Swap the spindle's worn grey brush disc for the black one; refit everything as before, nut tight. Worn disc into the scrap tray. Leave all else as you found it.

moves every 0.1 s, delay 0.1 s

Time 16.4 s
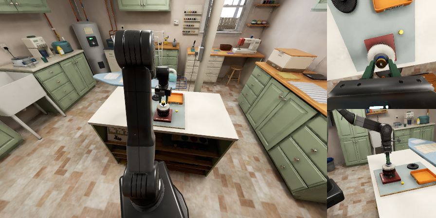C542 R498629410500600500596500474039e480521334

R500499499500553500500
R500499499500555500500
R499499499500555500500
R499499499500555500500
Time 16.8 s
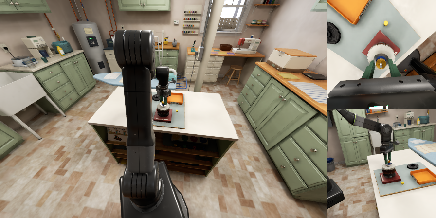C542 R498629410500600500554500416039e480521334

R500499499500555500500
R500499499500556500500
R500499499500556500500
R499499499500555500500
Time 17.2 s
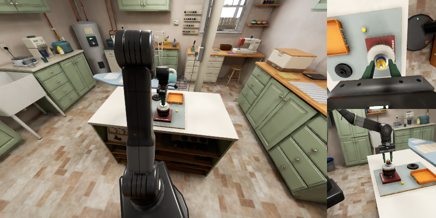C542 R498629410500600500474500404039e480521334

R499499498500555500500
R500499498500555500500
R500499499500555500500
R500499499500555500500
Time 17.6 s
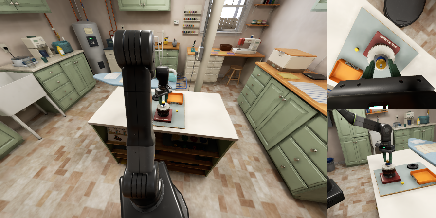C542 R498629410500600500411500455039e480521334

R499500499500555500500
R500500499500555500500
R500499499500555500500
R500499499500555500500
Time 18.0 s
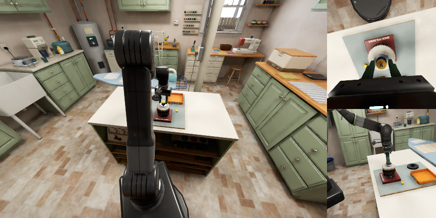C542 R498629411500600500406500535039e480521334

R499499499500556500500
R499499498500556500500
R500499498500555500500
R500499499500555500500
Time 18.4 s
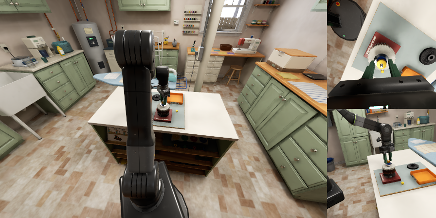C542 R498629410500600500464500593039e480521334

R500499499500555500500
R500499499500555500500
R500499499500555500500
R499500499500555500500
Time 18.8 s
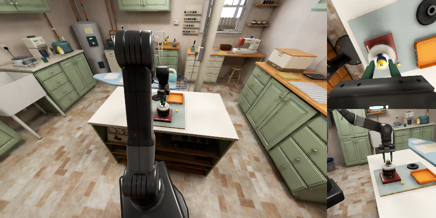C542 R498629411500600500545500590039e480521334

R499500498500555499500
R500499498500552499500
R500499499501532500500
R500499499501511500500
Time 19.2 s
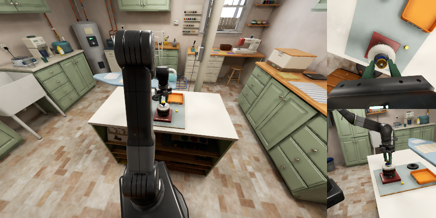C542 R498629410500600500596500529039e480521334

hold
R499499499500500500461
hold
hold
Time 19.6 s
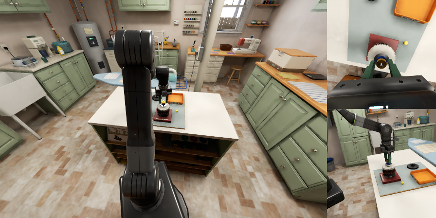C542 R498629411500600500598500519039e480521334

hold
hold
hold
R499499499500496500500
R499499499500477500500
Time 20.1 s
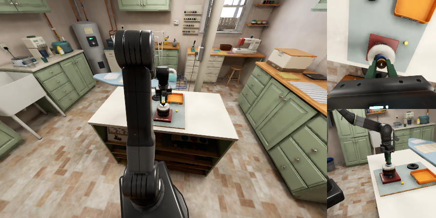C542 R498629411500600500598500520028e480521334

R499499499500456500500
R499499499500446500500
R499499498500445500500
R499499498500445500500
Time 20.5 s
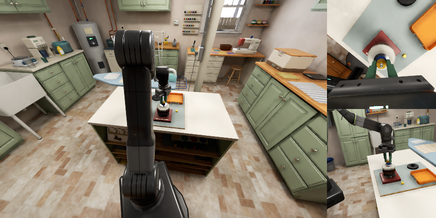C542 R498629411500600500566500575028e480521334

R499499498500445500500
R499499498500445500500
R499499498500444500500
R499499498500444500500
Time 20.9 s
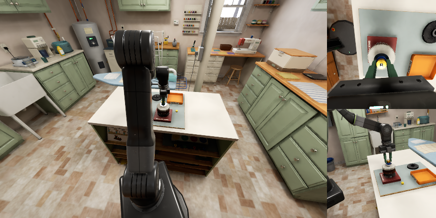C542 R498629411500600500489500599028e480521334

R499499498500445500500
R499499498500445500500
R499499498500445500500
R499499498500444500500
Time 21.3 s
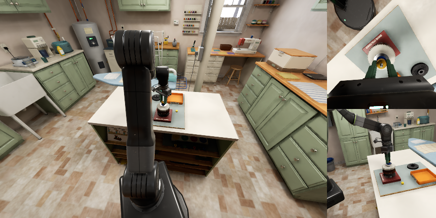C542 R498629411500600500419500558028e480521334

R499499498500444500500
R499499498500445500500
R499499498500445500500
R499499498500445500500
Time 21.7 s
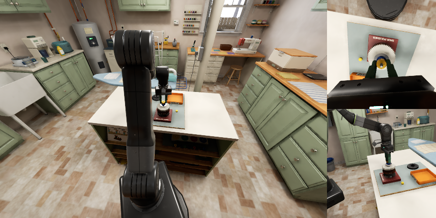C542 R498629411500600500402500479028e480521334

R500499498500445500500
R500499498500444500500
R500499498500444500500
R500499498500445500500
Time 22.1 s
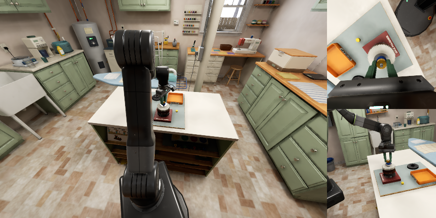C542 R498629411500600501450501413028e480521334

R500499498500445500500
R500499498500445500500
R500499498500445500500
R500499498500444500500
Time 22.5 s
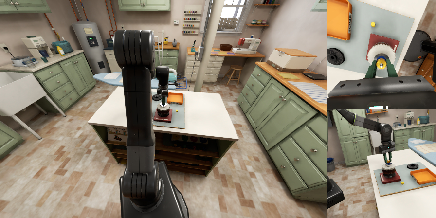C542 R498629411500600501531501405028e480521333

R500499498500444500500
R500499498500445500500
R500499498500449499500
R500499498500468499500
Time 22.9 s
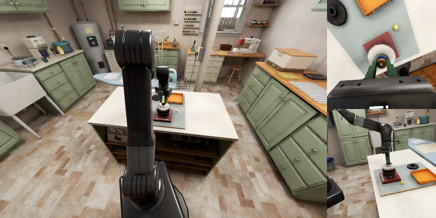C542 R498629410500600500591500458028e480521333

R500499499500488500500
hold
hold
R500499499500500500511
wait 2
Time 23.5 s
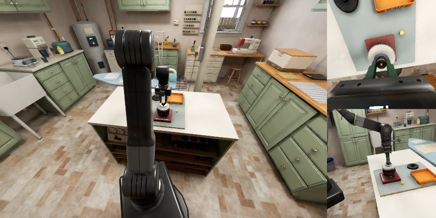C542 R498629411500600500597500477028e480521334

hold
R499499498500504500500
R499499498500524500500
R500499499500544500500
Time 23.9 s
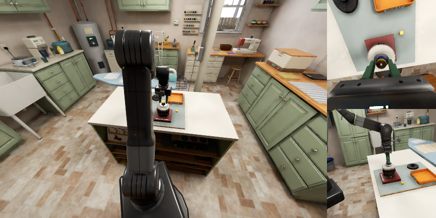C542 R498629411500600500597500475039e480521334

R500499499500553500500
R500500499500555500500
R499499499500556500500
R499499499500556500500
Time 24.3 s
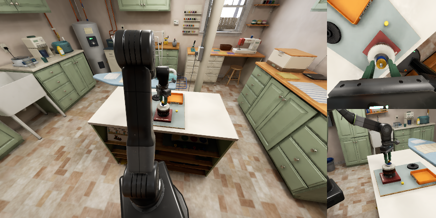C542 R498629411500600500555500416039e480521334

R500499498500555500500
R500499498500555500500
R500499499500555500500
R499499499500555500500
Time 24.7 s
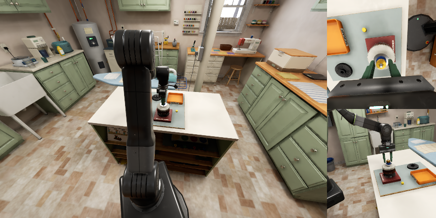C542 R498629410500600500474500403039e480521334

R499500499500556500500
R500499499500556500500
R500499499500555500500
R500499499500555500500
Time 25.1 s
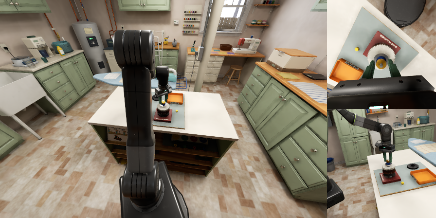C542 R498629411500600500411500455039e480521334

R500500498500555500500
R500499498500555500500
R499499499500556500500
R499499499500556500500
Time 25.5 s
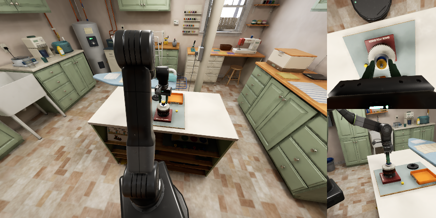C542 R498629410500600500406500535039e480521334

R500500499500555500500
R500499499500555500500
R500499499500555500500
R499499498501555500500
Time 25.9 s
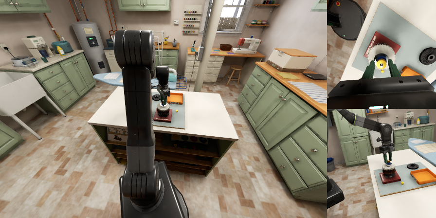C542 R498629411500600500464500593039e480521334

R499499498501556500500
R500499499500556500500
R500499499500555500500
R500500499500555500500
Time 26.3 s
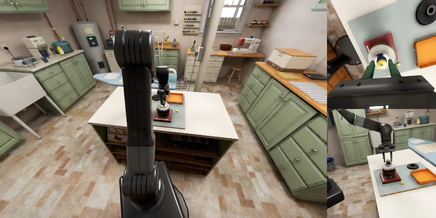C542 R498628411500600500545500589039e480521334

R499499499500555500500
R500499499500552500500
R500499499500532500500
R500499498500511500500
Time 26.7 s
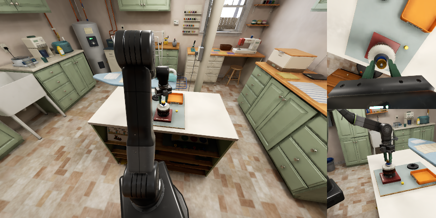C542 R498629411500600500596500528039e480521334

hold
R499499499500500500461
hold
hold
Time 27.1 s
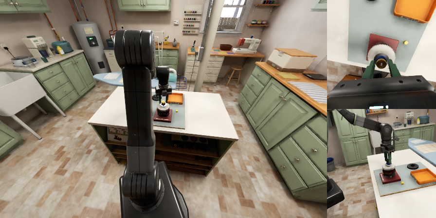C542 R498628411500600500598500519039e480521334

hold
R500499498501496499500
R500499498501477500500
R500499498500456500500
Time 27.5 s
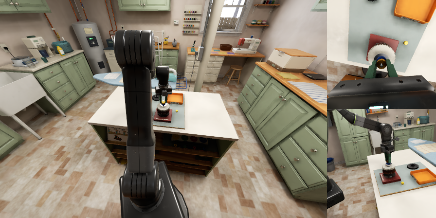C542 R498629411500600500598500521028e480521334

R500499498500446500500
R500499498500445500500
R500499498500445500500
R500499499500445500500
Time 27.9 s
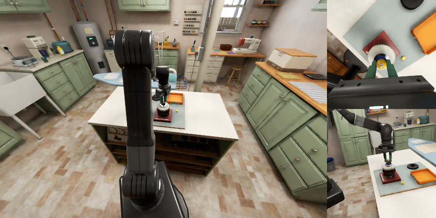C542 R498628411500600500559500581028e480521334

R500499499500445500500
R500499499500444500500
R500499499500444500500
R500499499500445500500
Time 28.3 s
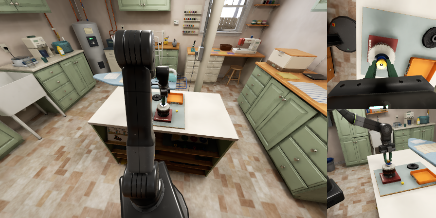C542 R498628411500600500479500598028e480521334

R500499499500445500500
R500499499500444500500
R500499499500444500500
R500499499500445500500
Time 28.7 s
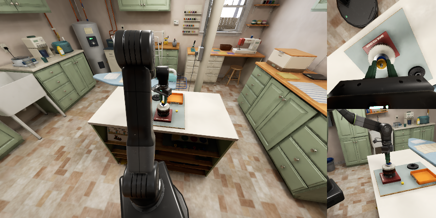C542 R498628411500600500413500550028e480521334

R500499499500445500500
R500499499500445500500
R500499499500445500500
R499499499500445500500
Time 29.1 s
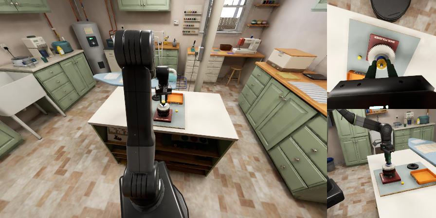C542 R498628411500600500405500470028e480521334

R499499499500444500500
R499499499500444500500
R499499499500445500500
R499499499500445500500
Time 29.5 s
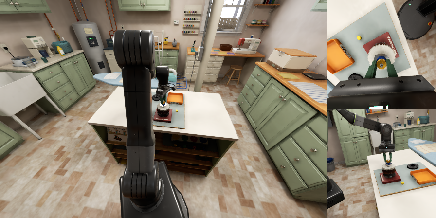C542 R498628411500600500459500409028e480521334

R499499499500445500500
R499499499500444500500
R499499499500444500500
R499499499500445500500
